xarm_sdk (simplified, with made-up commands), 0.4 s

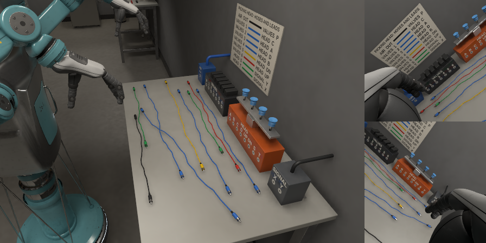R 361 -350 377, 0 2 -100, 100 -2 0, 96, tips 15 -12 123, 21 106 124, 4 106 125. L 518 113 396, 0 0 -100, -100 0 0, 96, tips 15 12 123, 21 -106 124, 4 -106 125. Base. Camera 410 -931 716, 24 77 -60, 96 -29 0
right.set_servo_cartesian([360.6, -350.1, 377.2, 180.0, -1.1, 88.7])
right.set_gripper_position(850)
right.move_thumb(15.0, -11.9, 123.1)
right.move_index(21.2, 105.6, 124.3)
right.move_middle(4.0, 106.2, 125.3)
left.set_servo_cartesian([517.7, 113.0, 396.1, 180.0, 0.0, -90.0])
left.set_gripper_position(850)
left.move_thumb(15.2, 12.0, 123.1)
left.move_index(21.2, -105.7, 124.2)
left.move_middle(4.1, -106.2, 125.3)
base.move(0.0, 0.0, 0.0)

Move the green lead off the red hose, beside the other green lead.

right.set_servo_cartesian([381.9, -380.5, 325.8, 181.5, -5.2, 84.1])
left.set_servo_cartesian([517.7, 112.8, 396.1, 180.0, 0.0, -89.9])
